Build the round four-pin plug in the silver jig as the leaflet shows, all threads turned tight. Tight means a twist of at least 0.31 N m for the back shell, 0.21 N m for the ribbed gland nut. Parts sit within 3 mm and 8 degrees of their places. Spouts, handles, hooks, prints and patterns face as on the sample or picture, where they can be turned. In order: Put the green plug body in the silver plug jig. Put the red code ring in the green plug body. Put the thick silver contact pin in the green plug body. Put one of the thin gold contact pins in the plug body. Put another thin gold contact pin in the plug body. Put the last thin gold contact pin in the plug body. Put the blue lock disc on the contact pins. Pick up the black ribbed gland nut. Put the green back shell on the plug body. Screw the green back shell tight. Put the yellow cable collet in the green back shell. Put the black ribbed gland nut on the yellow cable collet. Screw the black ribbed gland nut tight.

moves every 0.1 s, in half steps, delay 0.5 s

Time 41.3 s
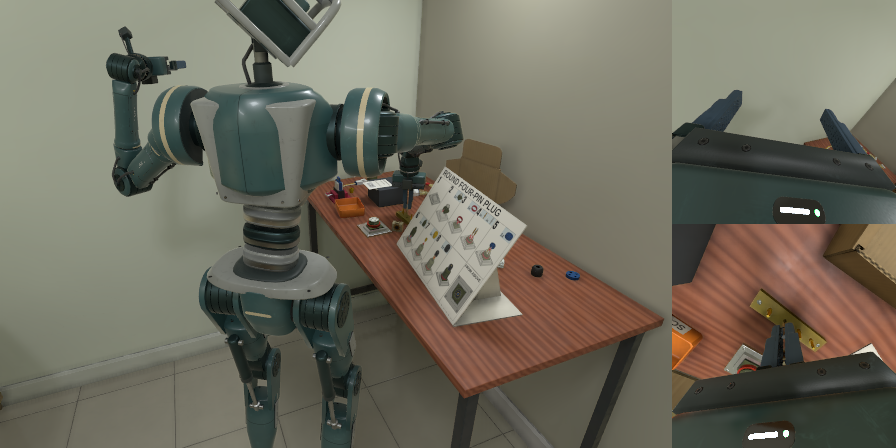C527 R557660580500600499596500470006e567572513 L371532571508508599600498492110e351601519

hold
hold
hold
hold
hold
hold
hold
hold
hold
R500498500
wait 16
R500498500
hold
hold
hold
hold
hold
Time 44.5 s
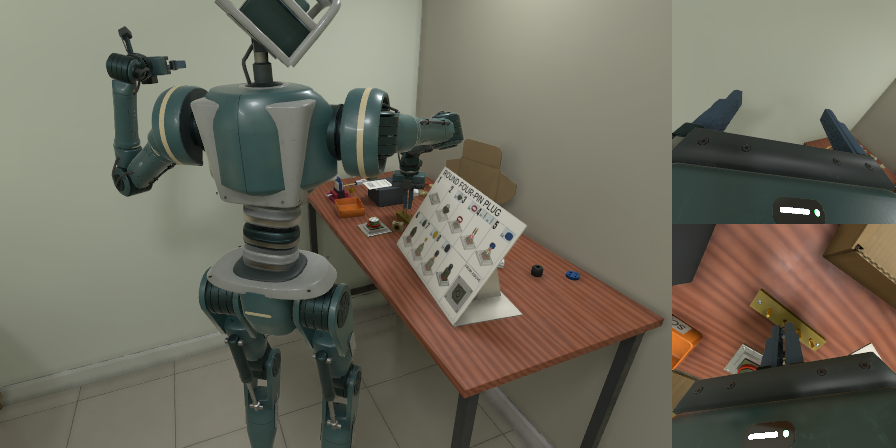C527 R557659580500600499596500470006e567572513 L371532571508508599600498492110e351601519

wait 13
R500498500
hold
hold
hold
hold
hold
hold
hold
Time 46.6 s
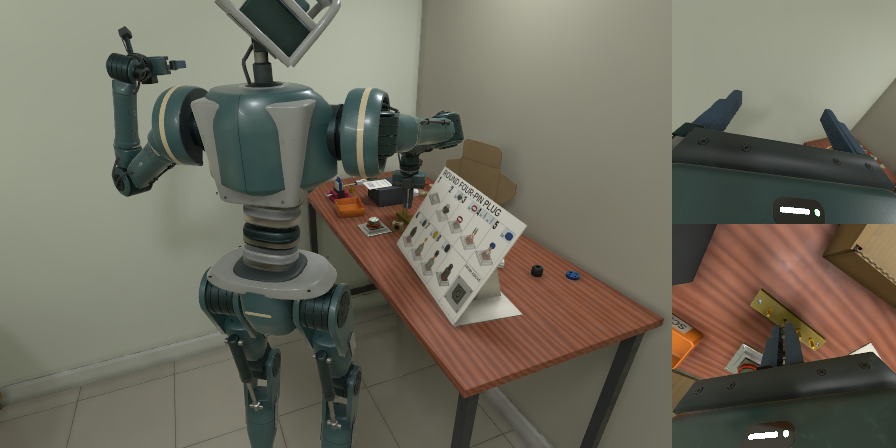C527 R557659580500600499596500470006e568572513 L371532571508508599600498492110e351601519

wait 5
R498486499
R493472496
R469466484
R442468470
R424472459500500500500
R415476455
R413480452502500501500e504476499
R417486455e499482502
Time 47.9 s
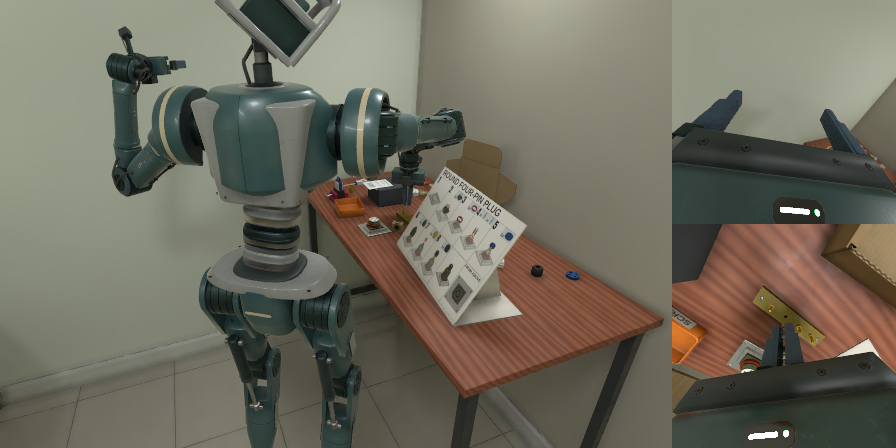C527 R552654577500600500596500470006e570568512 L371532571508508599600498492110e351601519

R438508469e492500508
R465532483e489514510
R487538493
R496530499
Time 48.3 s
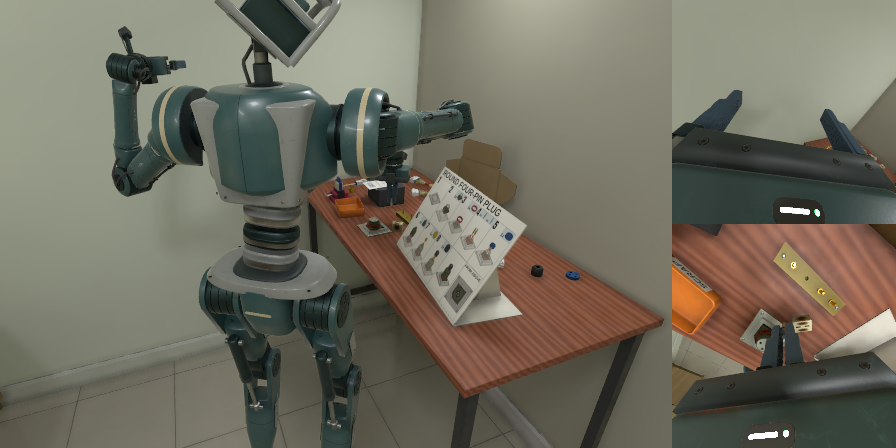C527 R537649569500600501596500470006e572563510 L371532571508508599600498492110e351601519

R499516502
R500508500
hold
hold
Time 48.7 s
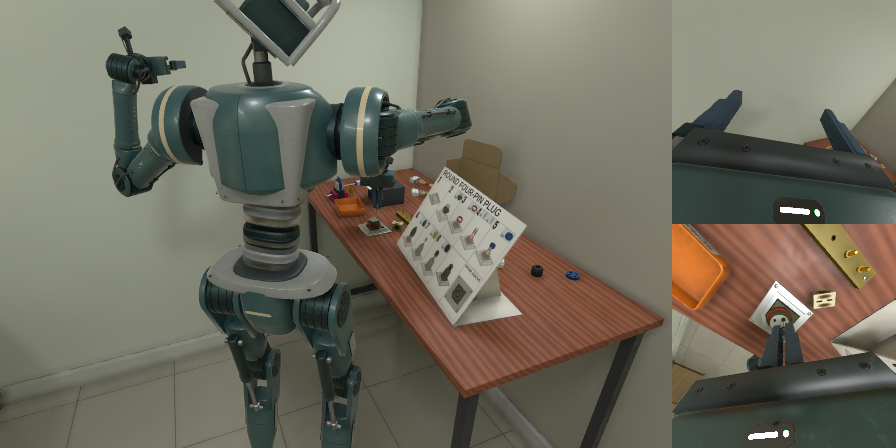C527 R528654564500600500595500470006e571564512 L371532571508508599600498492110e351601519

hold
R500500500
R500502500499500502500
R500506500
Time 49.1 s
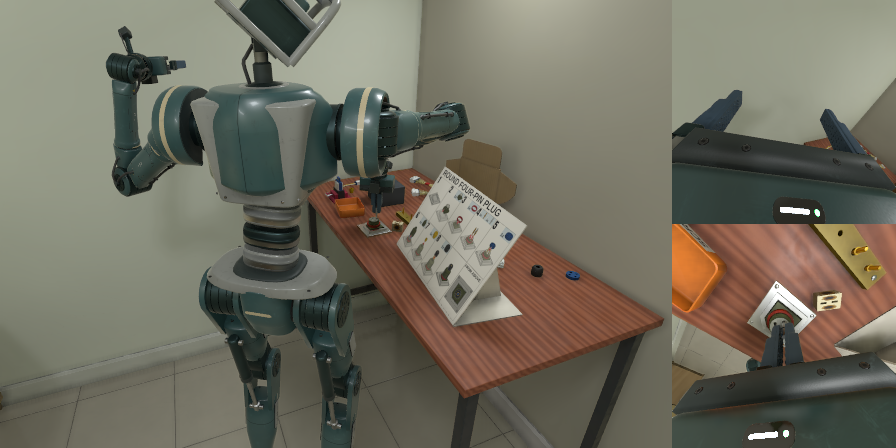C527 R528656564500600501596501470006e570566512 L371532571508508599600498492110e351601519

R500510500
R498512499
R500512500
R500514500
R500518500
R501520498
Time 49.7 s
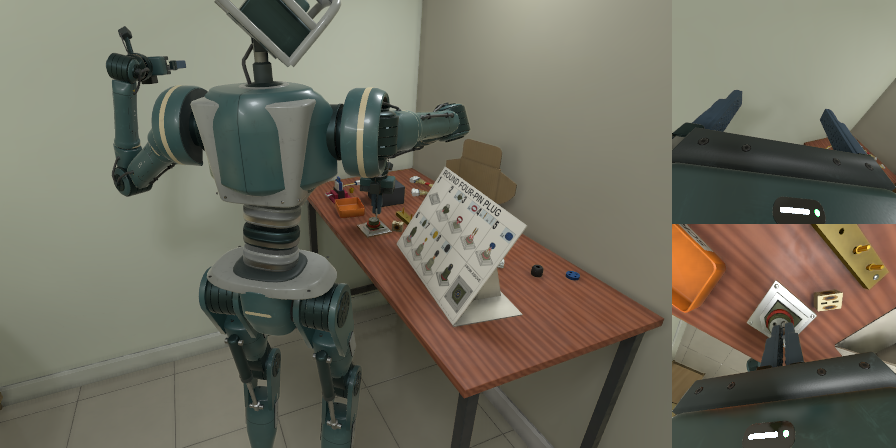C527 R528657564499600500595501470006e570567512 L371532571508508599600498492110e351601519

R501522498
R501526498500500500500
R501528498
R501528498
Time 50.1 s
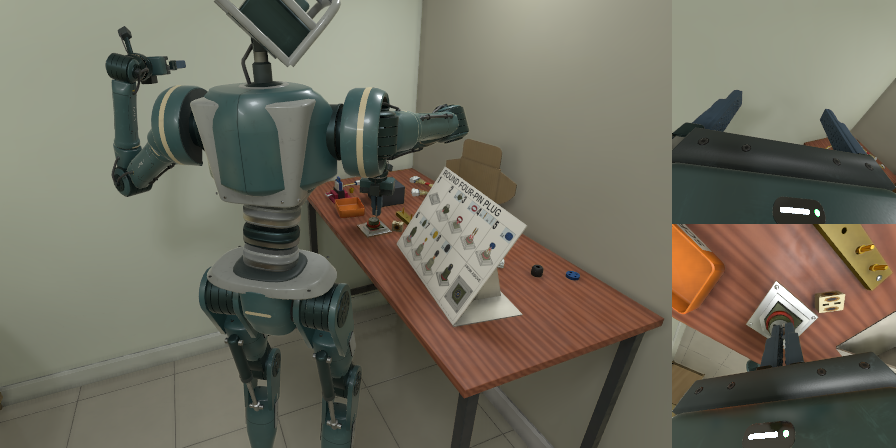C527 R528658564499600501595501470006e570567512 L370532571508507599600498492110e352601519

R501524498
hold
hold
R501522498
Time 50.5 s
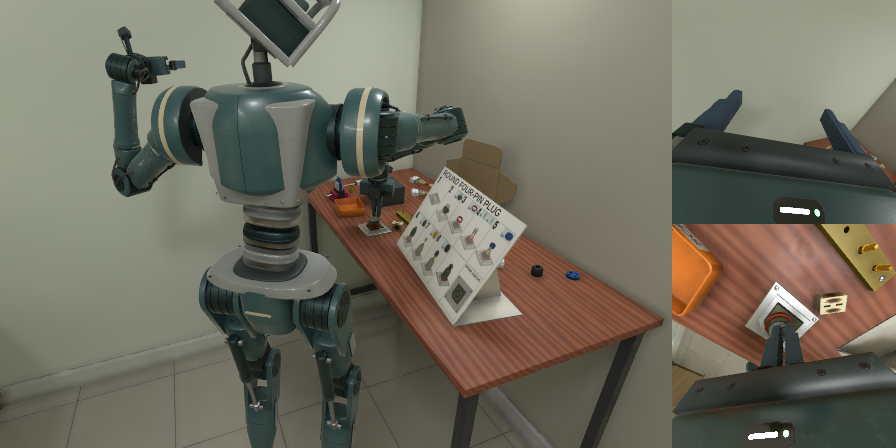C527 R528660564499600501595501470006e569569512 L370532570508507599600498492110e352601519

R501528498
hold
R501526498
R501516498
R501506498500500500510
R501504498500500500508
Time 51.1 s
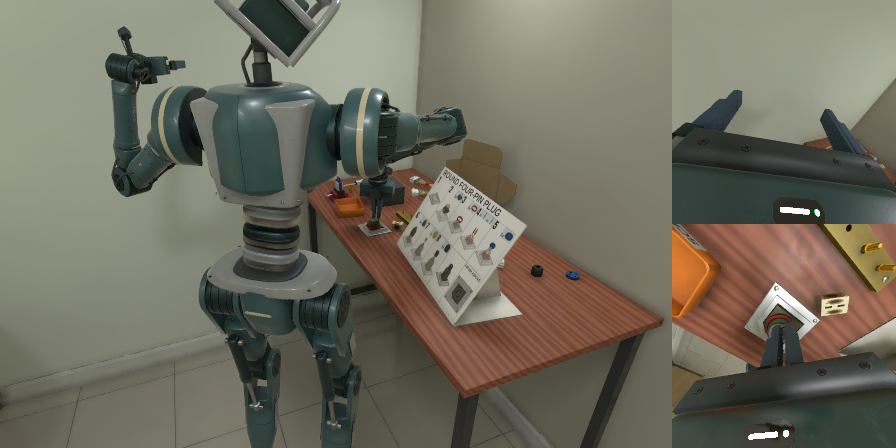C527 R528661564499600501595501470006e569569512 L370532570508507599600498492110e352601519

hold
hold
R500496500
R500484500
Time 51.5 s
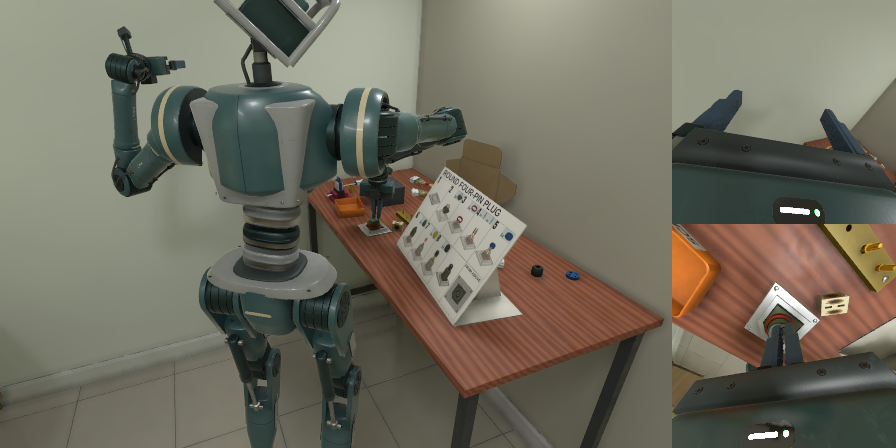C527 R528661564499600501595501470006e569569512 L370532571508507599600498492110e351602519

R502468501
R509450506501508498500
R517444515503520495500
R532464529507536489500
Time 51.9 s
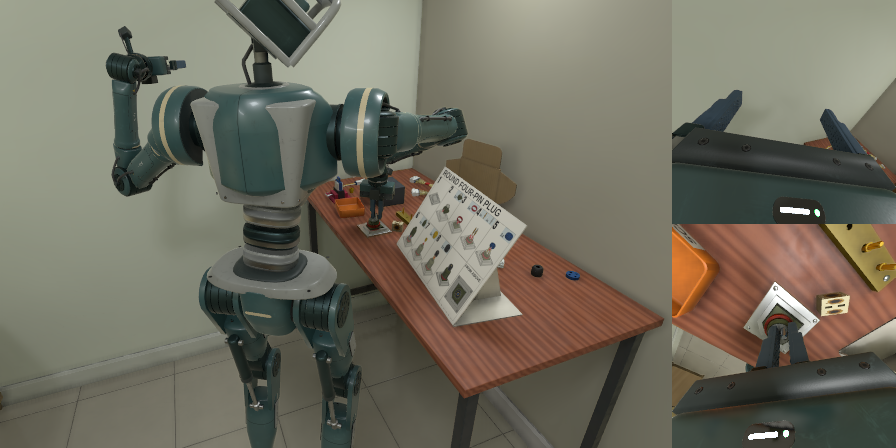C527 R528661564499600501595501470014e569569512 L371532571508508599600498492110e351601519

R547492539508548484500
R554508545511554482500e481494518
R556510546513556483500
R556508546517556484500
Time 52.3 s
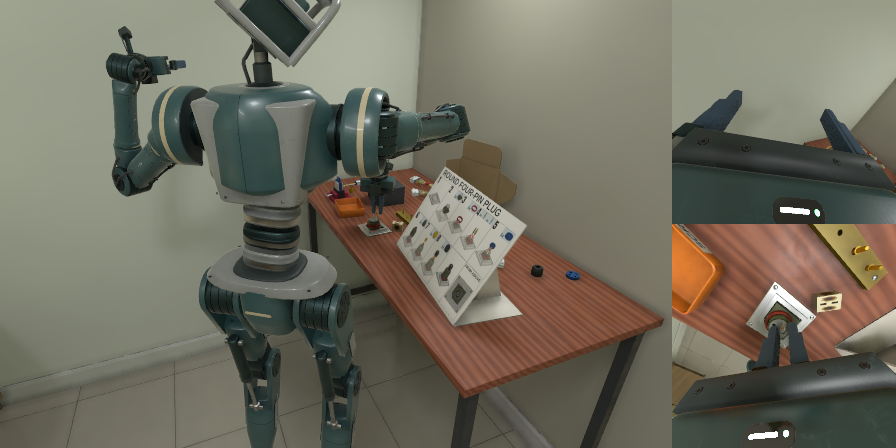C527 R530652566501600502593500464014e571564511 L371532571508507599600498492110e351601519

R555510543519556484500
R553514543521552485500
R549518540521546485500
R530524527515530491500
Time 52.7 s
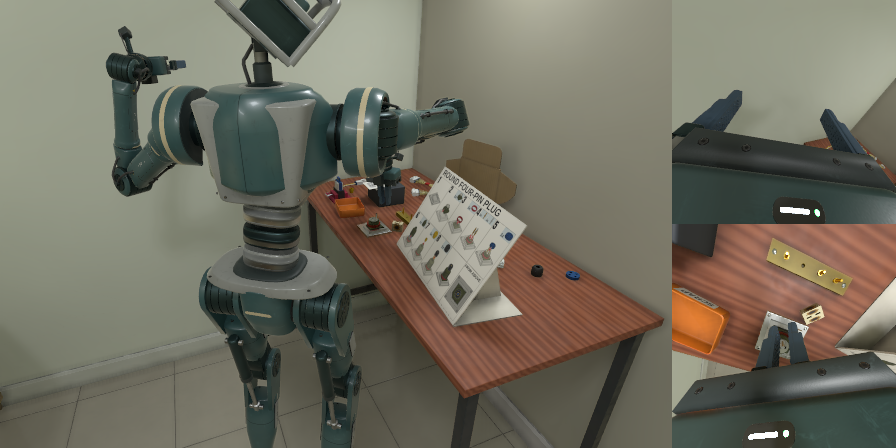C527 R539651573513599506576494436014e568563514 L371532571508508599600498492110e352601519

R512530509
R502520501
R500508500
hold
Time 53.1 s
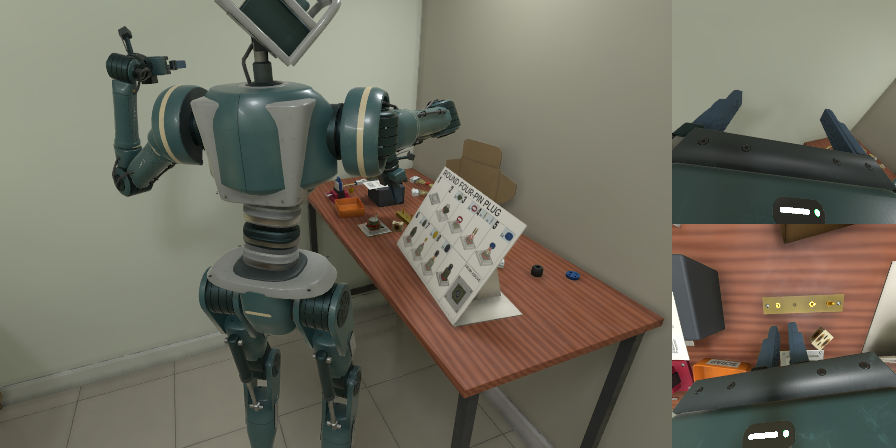C527 R550654583528595511545497411014e563566518 L371532571508508599600498492110e352601519

hold
R499514502
R501528502
R499534502
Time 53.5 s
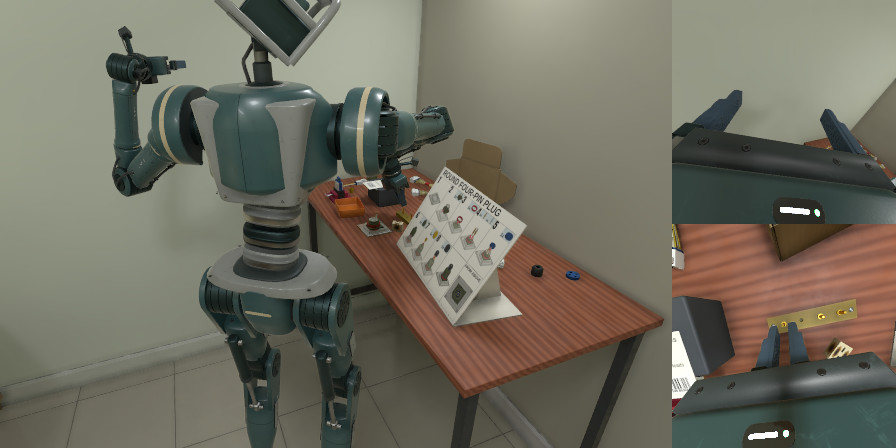C527 R553659585531594512536500407014e562569518 L371532571508508599600498492110e352601519

R499530502
R500518500
hold
hold
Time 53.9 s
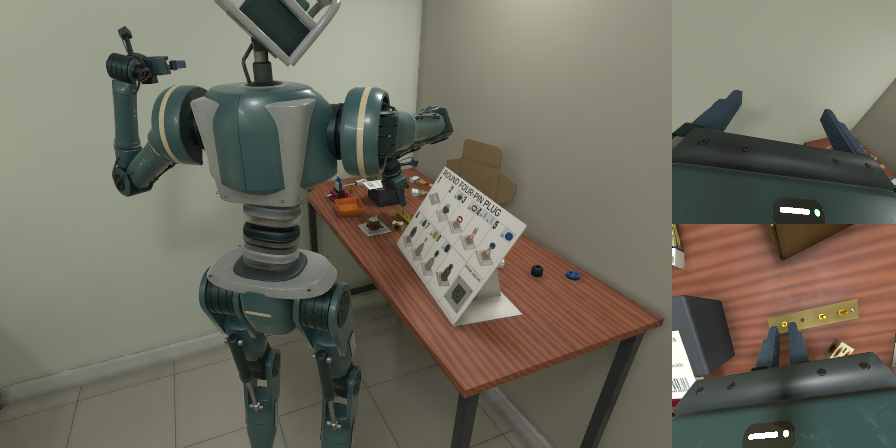C527 R553661585531594513536500407014e560571519 L371532571508508599600498492110e352601519

R500500500500500500486
hold
hold
R500500500
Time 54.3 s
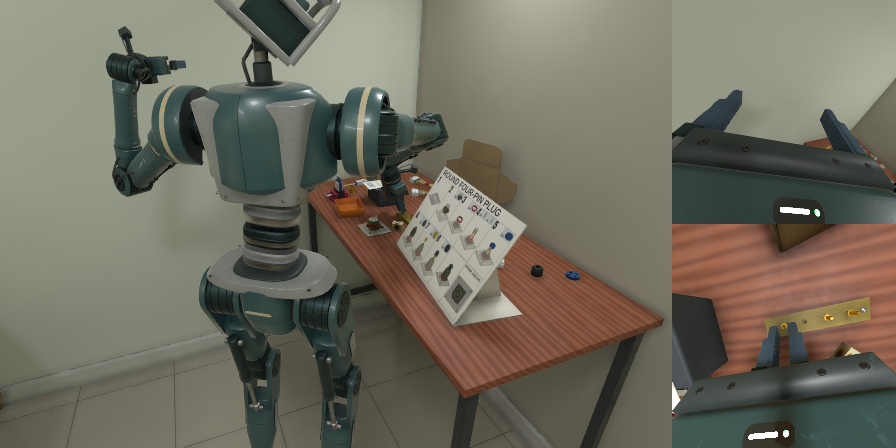C527 R553666586531594513536500407014e559574519 L371532571508508599600498492110e352601519

hold
hold
R500484500
R500464500
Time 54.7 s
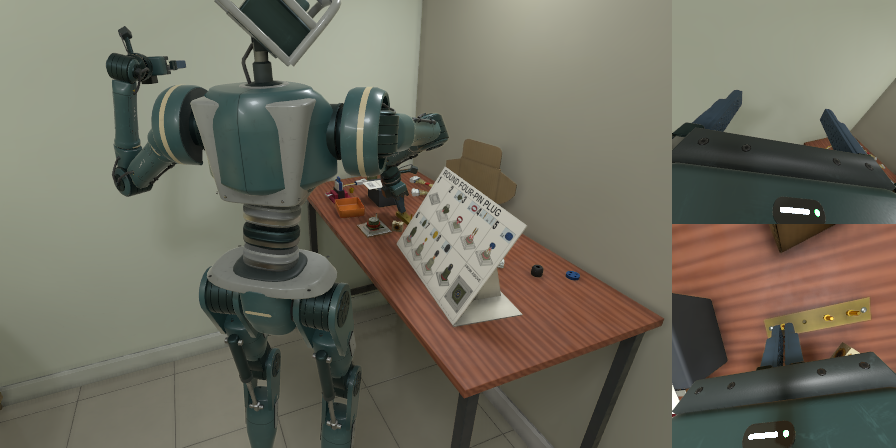C527 R553666586531594513536500407004e559574519 L371532571508508599600498492110e352601519

R498434499
R491416494
R467422477
R439446457
R419472446e501472502
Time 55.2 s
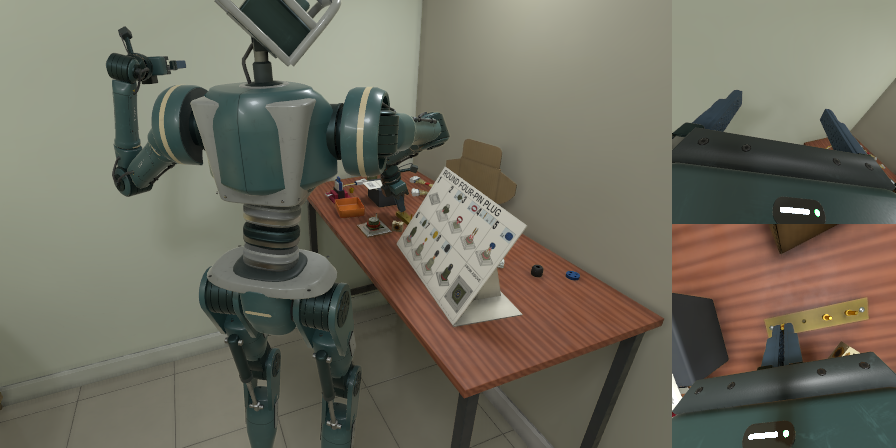C527 R553661586531594513537500407004e560572519 L371532571508508599600498492110e352601519

R411490439e492480508
R407502436
R414506442
R439526457
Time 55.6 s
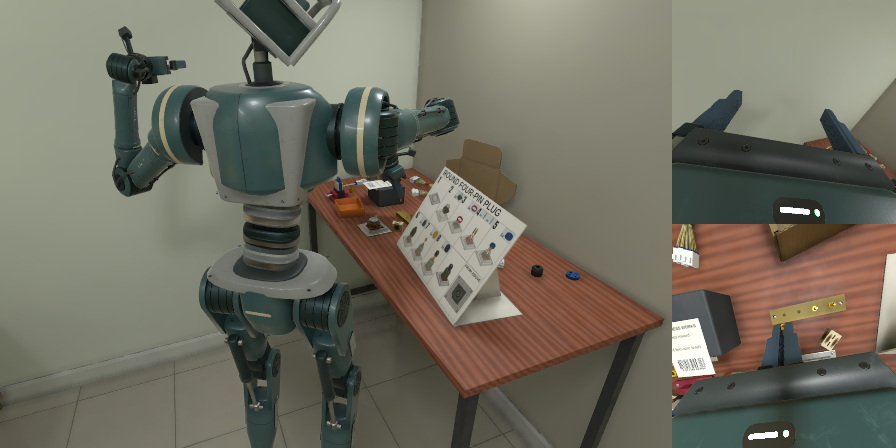C527 R546647581531594513537501407004e565562517 L371532571508507599600498492110e352601519

R467544477
R487548493
R496538499
R500520500
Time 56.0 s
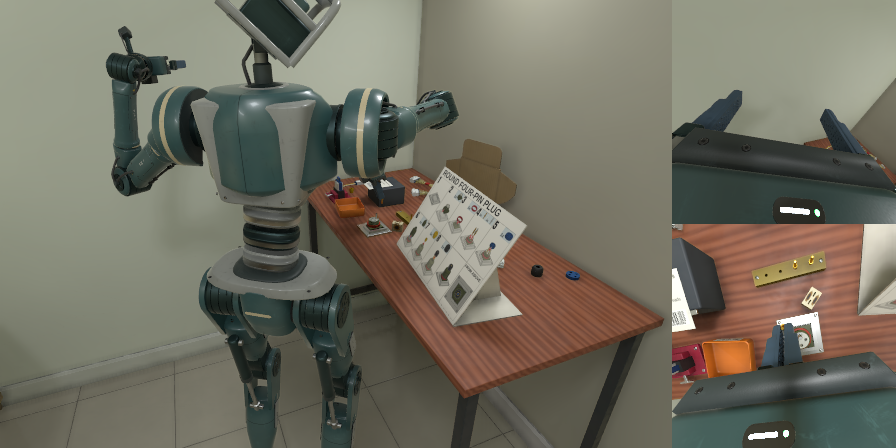C527 R528646568532594513537501407004e563560519 L371532571508508599600498492110e351601519

hold
hold
hold
R502502501
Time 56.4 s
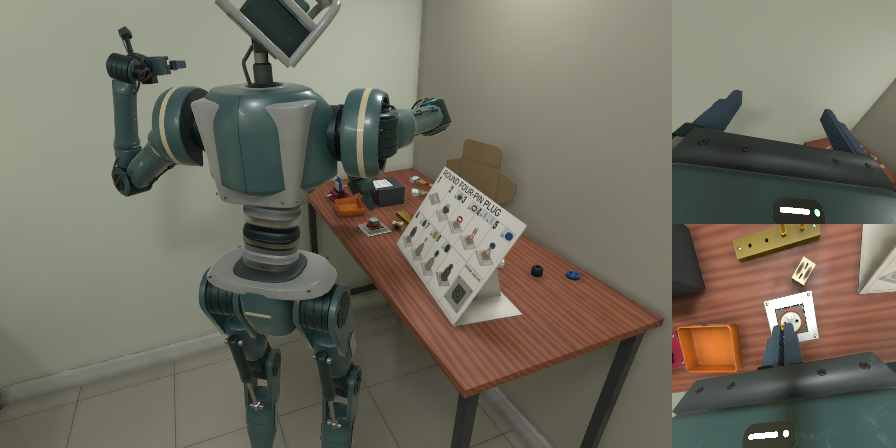C527 R523654565531594512536500407004e560565521 L371532571508508599600498492110e351601519

R501504502
R501508502
R500510500
R500512500
R500512500
R500516500
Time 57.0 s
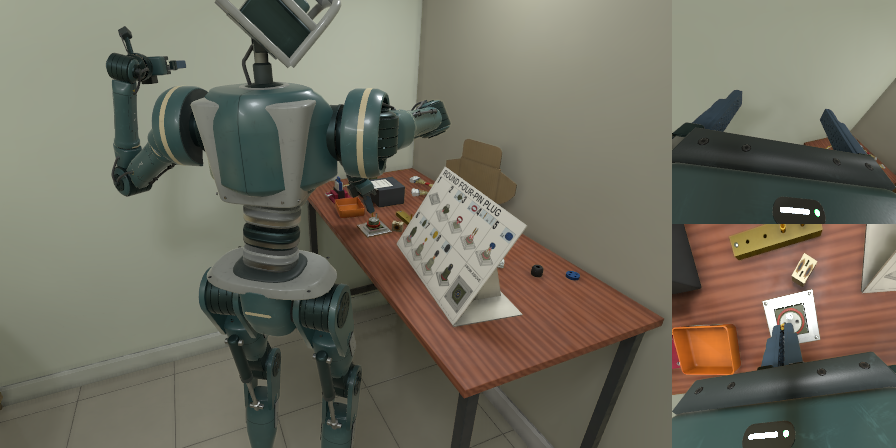C527 R524655565531594512536500407004e559566520 L371532571508508599600498492110e351601519

R500520500
R502522501
R502524501
R502526501
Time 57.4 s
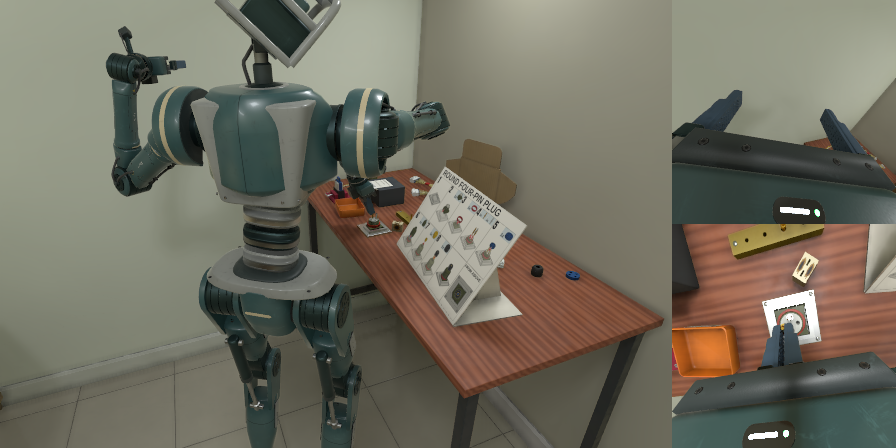C527 R523657565532594513536500407004e559567521 L370532571508507599600498492110e351601519

R502530501
R502532499
R502530499
hold
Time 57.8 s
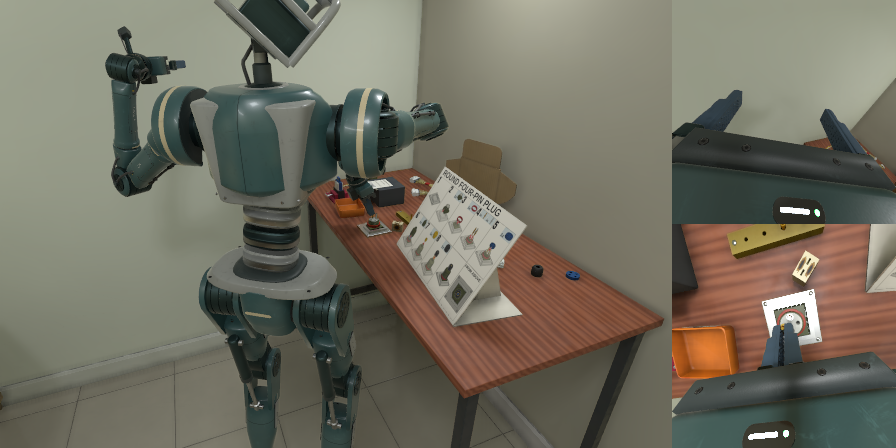C527 R523658565532594513536500407004e558568521 L370532570508507599600498492110e351601519

hold
hold
R502526501
R502530501
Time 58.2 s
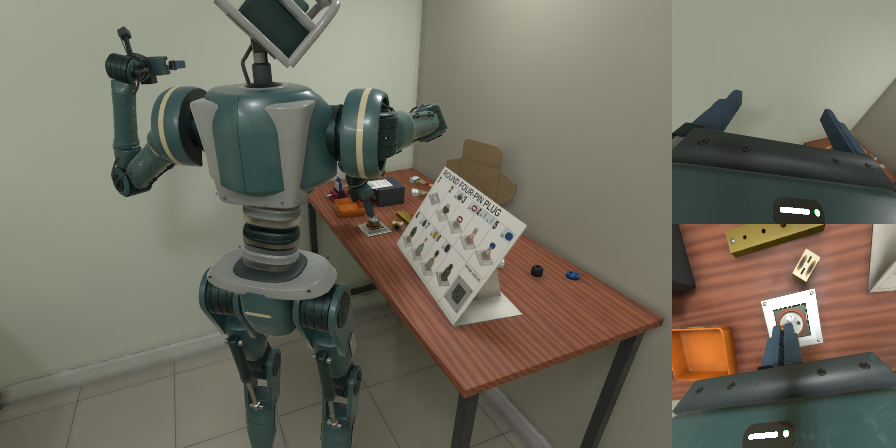C527 R523660565533594513536500407004e558569521 L370532570508507599600498492110e351601519

R502532501
R502536499
hold
hold
R502540499
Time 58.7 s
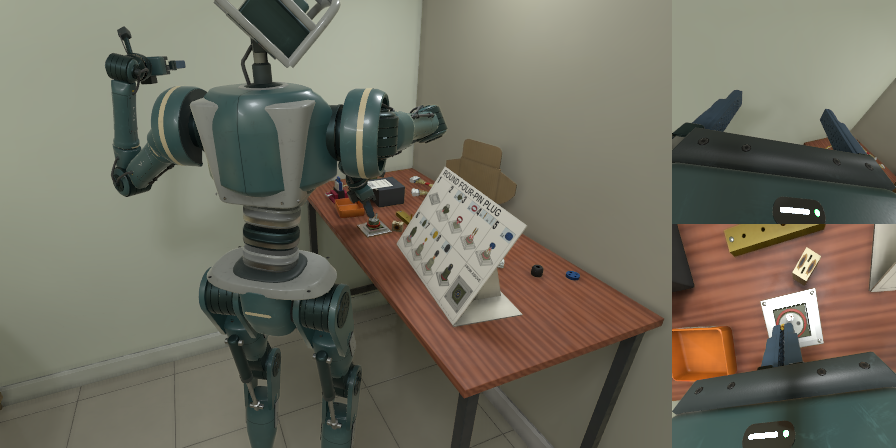C527 R523660565533594513536500407004e557569521 L370532570508507599600498492110e351601519

R502544499
hold
R501538498
R501520498e500502500
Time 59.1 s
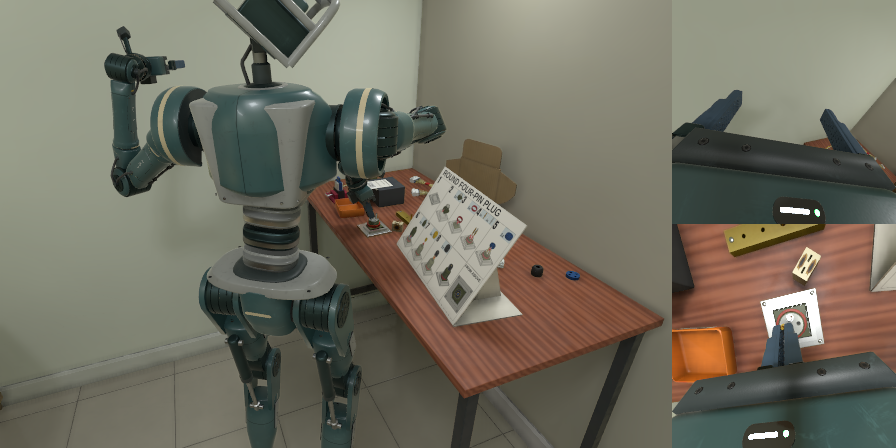C527 R523660565533593513536500407004e557570521 L370532570508507599600498492110e351601519

R501504498498498508510
R501500498498500506508
hold
hold
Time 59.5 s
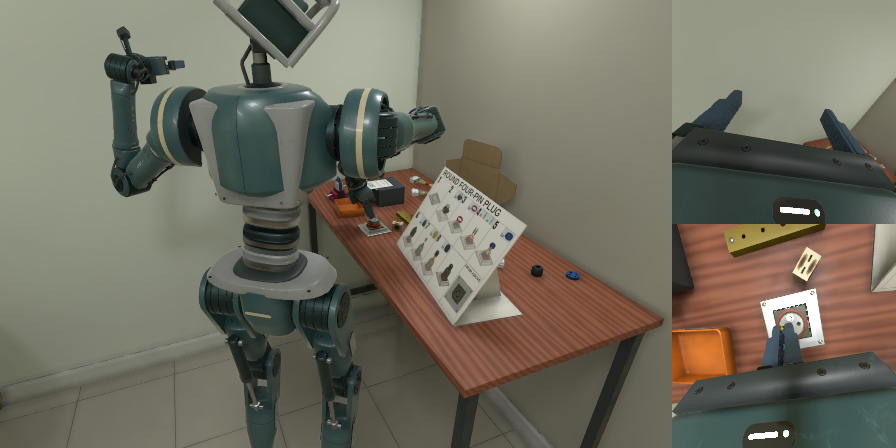C527 R524661565534593513536500407004e557570521 L370532570508507599600498492110e351601519

R499498502
R499486502
R502470501
R513450499
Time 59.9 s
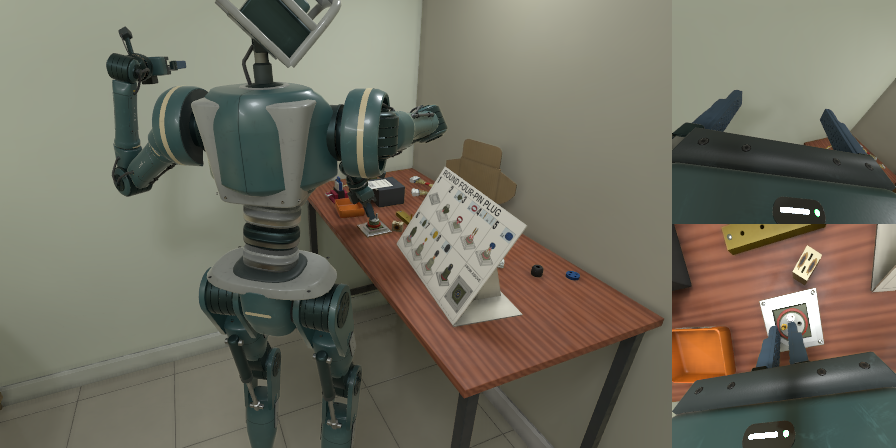C527 R524661565532594512536500407012e558569521 L371532571508508599600498492110e351601519

R527444499500500500503
R558470499
R589504499
R606520499e548496459
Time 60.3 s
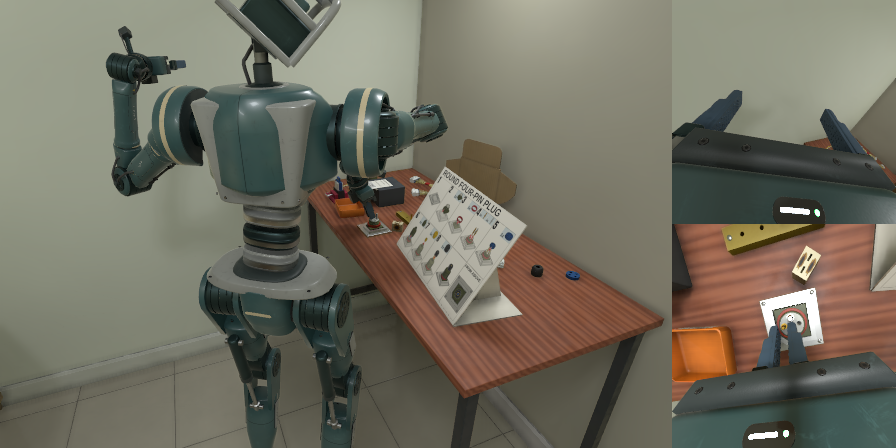C527 R524658565531594513536500407012e559567521 L371532571508508599600498492110e351601519

R605522501500498500500
R603522500
R598528499
R570538500501500498500
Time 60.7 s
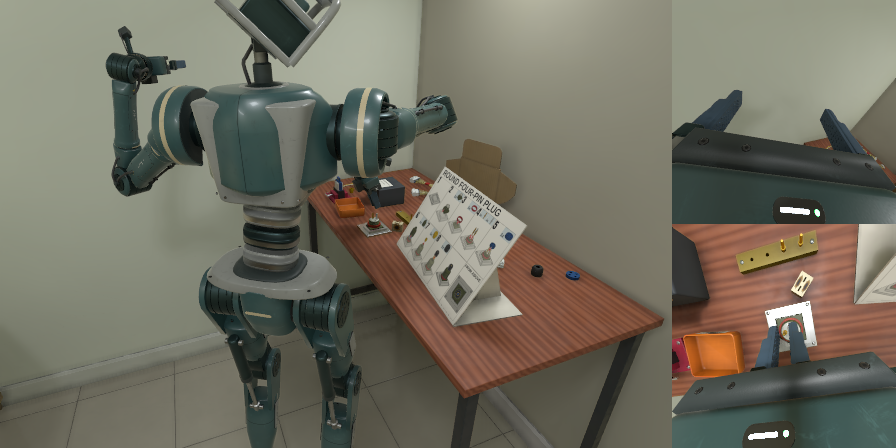C527 R535651565531594513536500407015e567562515 L370532571508507599600498492110e351601519

R535546499
R510544501
R502534501
R500520500
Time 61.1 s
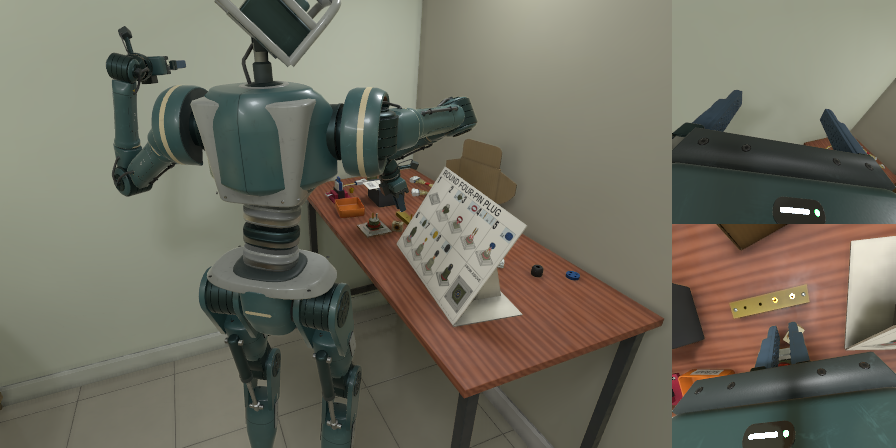C527 R557656565531594513537501407015e576563506 L371532571508507599600498492110e351601519

hold
hold
R498498501500500500485
hold
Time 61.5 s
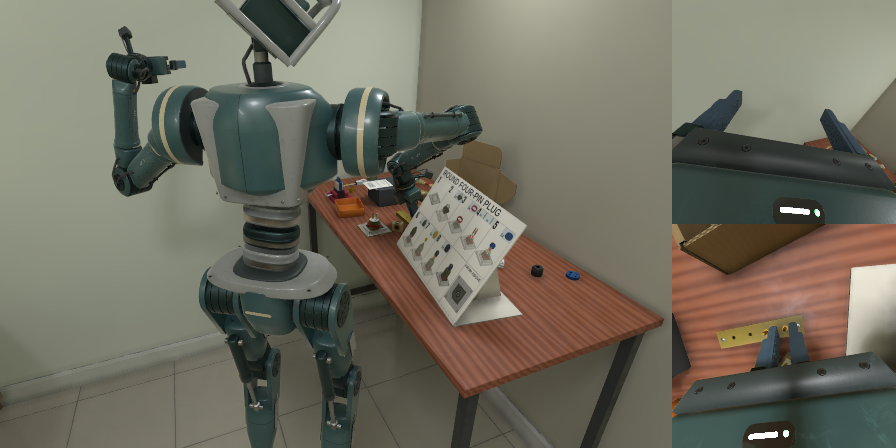C527 R562664565532594513537500407015e575568506 L371532571508508599600498492110e351601519

hold
hold
hold
hold
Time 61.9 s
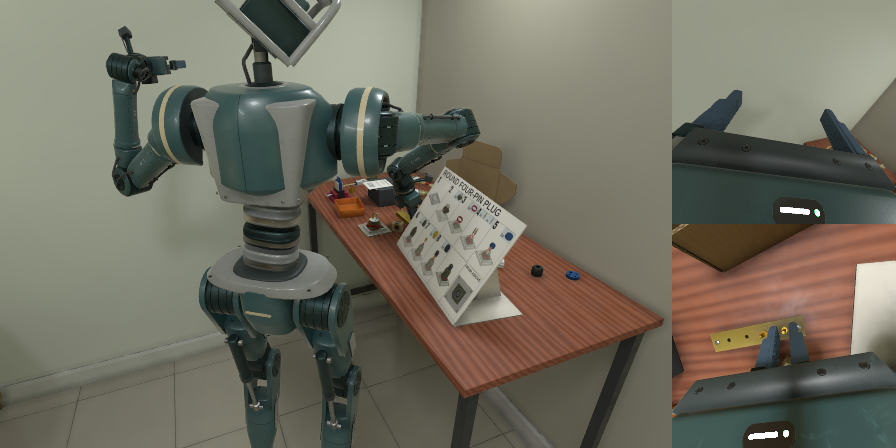C527 R562666565532594513537500407014e575569507 L371532571508508599600498492110e351601519

R500484500
R500464500e507474498
R498436501
R490416497
R458422493
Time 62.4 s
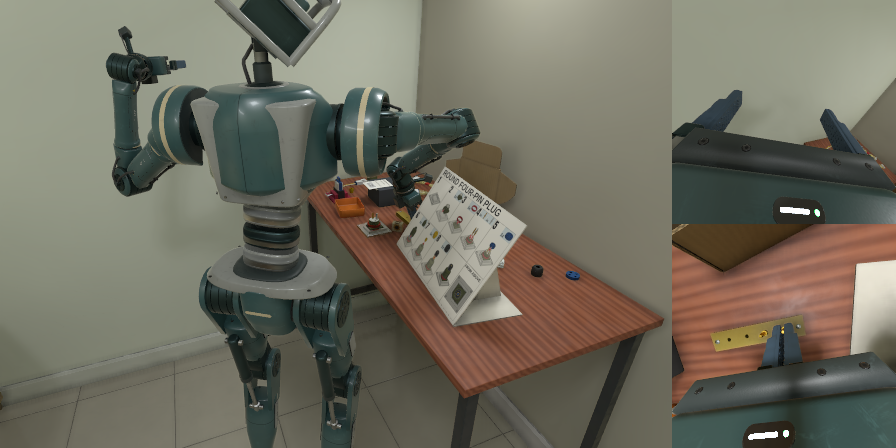C527 R562666565532594513537500407004e575569507 L371532571508508599600498492110e352601519

R426444489
R402472488e472486536
R391490488e459496545
R390500485e449504551
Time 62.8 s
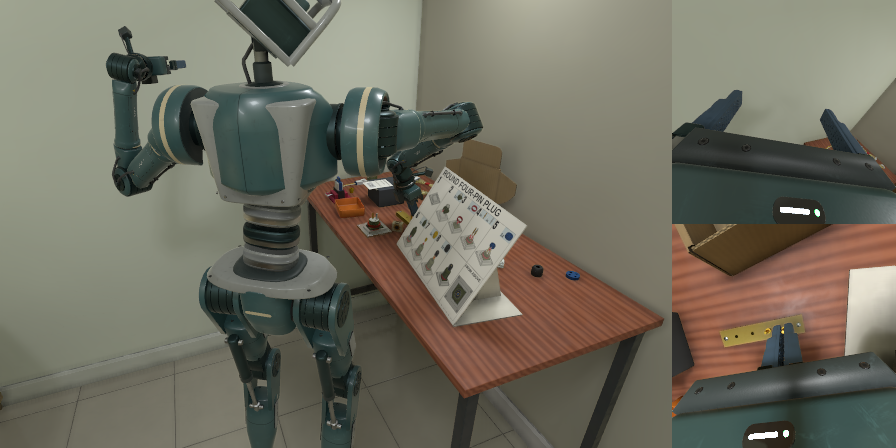C527 R561653565532594513537501407004e577561504 L371532571508508599600498492110e352601519

R396506485
R426526489
R460544496
R484546500
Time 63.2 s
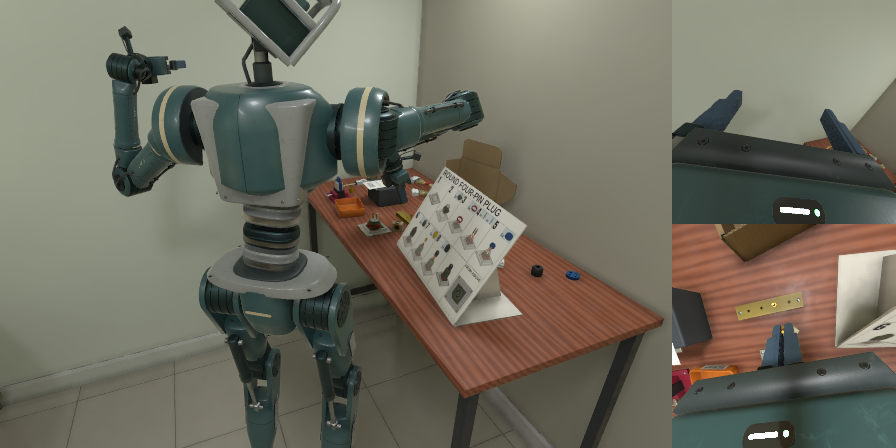C527 R542645563532594513537500407004e572557510 L371532571508508599600498492110e351601519

R496536501
R500520500
hold
hold
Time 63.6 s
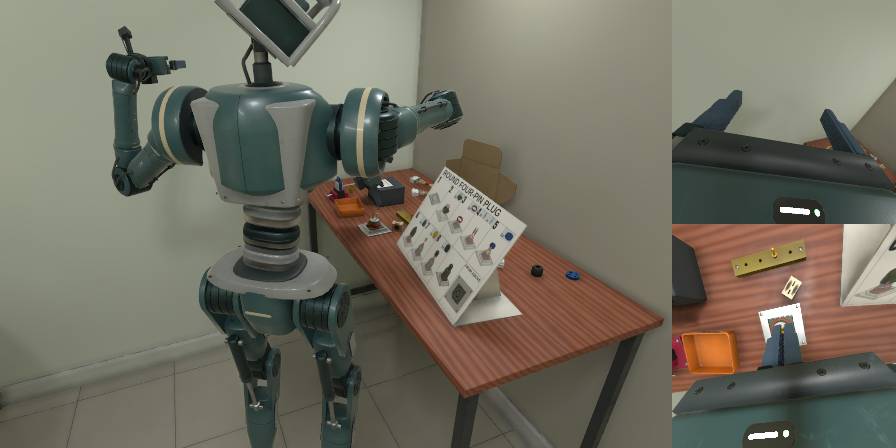C527 R526650560532594513537500407004e564562518 L370532571508508599600498492110e351601519

hold
R504500501502500494500
R508502502506500485500
R508504502507500483500
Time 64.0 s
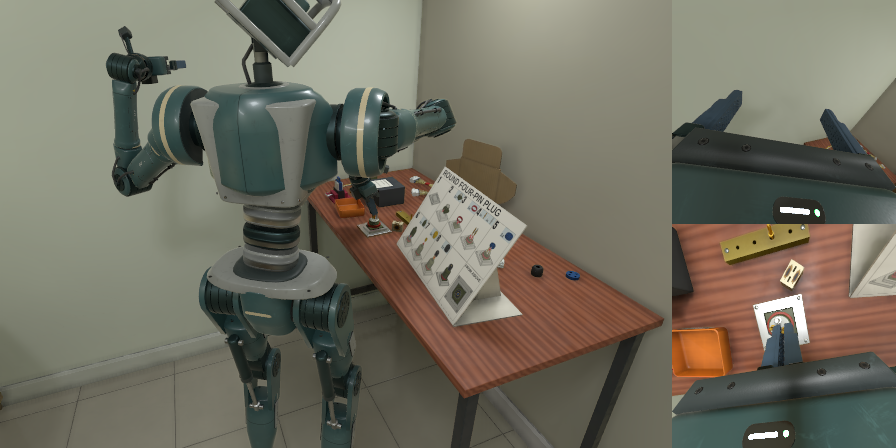C527 R525655560532594513537500407004e562565519 L371532571508508599600498492110e351601519

R504508501
R502512501
R500512500
R501514498500500500500
R501520498
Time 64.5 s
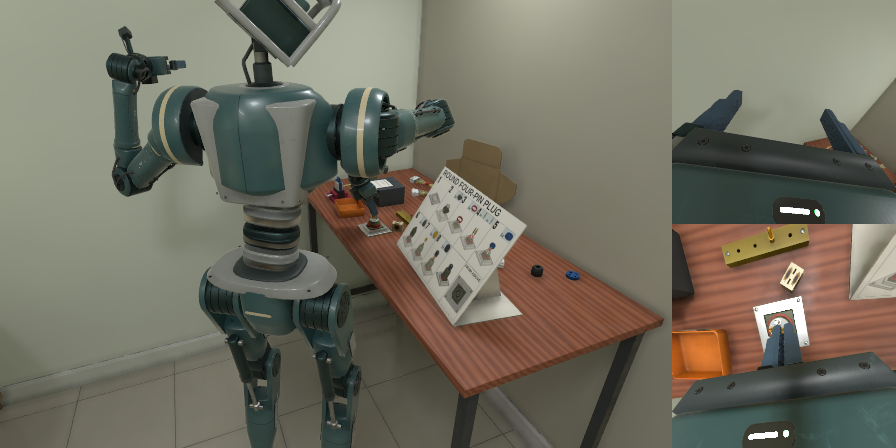C527 R526656560538591515537500407004e560565520 L371532571508508599600498492110e351601519

R501524498
R501530498
R501534498
R501540498
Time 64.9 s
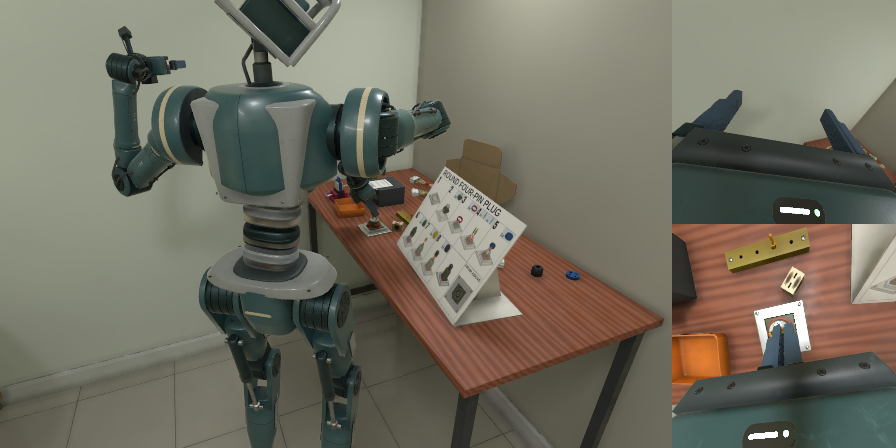C527 R527657561541590516537500407004e559566521 L370532571508507599600498492110e351601519

R502544499
R501504502498500501500
R504500501497500503500
hold
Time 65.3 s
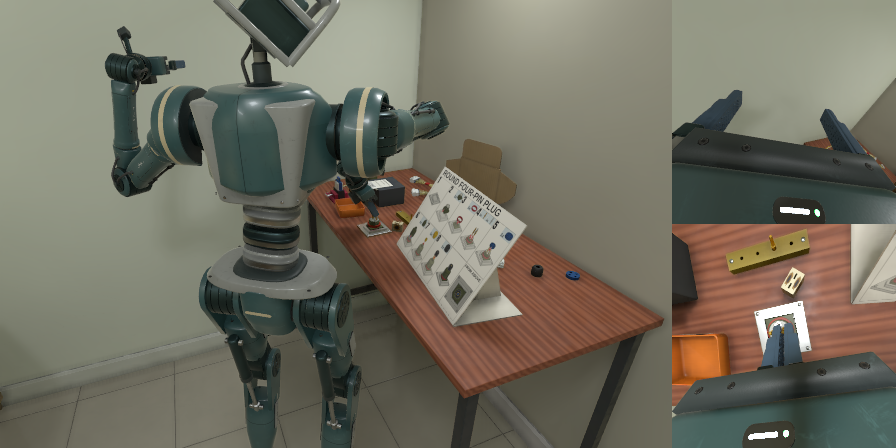C527 R527657561543589517536500407004e558567521 L370532570508507599600498492110e352601519

hold
hold
hold
R501500498499498502500
